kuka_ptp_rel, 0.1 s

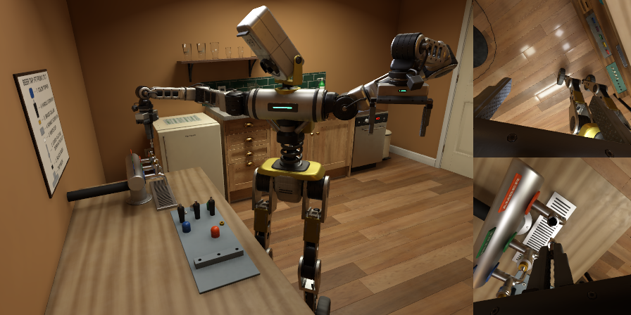R joints 87 125 -80 90 -88 98 -126, 124 -652 275, 0 1 -100, -100 -4 0, 7. L joints 1 118 19 108 124 -98 26, 330 374 423, 0 0 -100, 0 -100 0, 110. Torso joints 479. Base. Camera 1198 307 641, -85 -40 -34, -41 91 -5

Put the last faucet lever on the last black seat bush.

R: PTP_REL {A1 -0.26, A2 -0.48, A3 0.07, A4 -1.59, A5 -0.09, A6 -0.11, A7 -1.11}
R: GRIP(0.4)
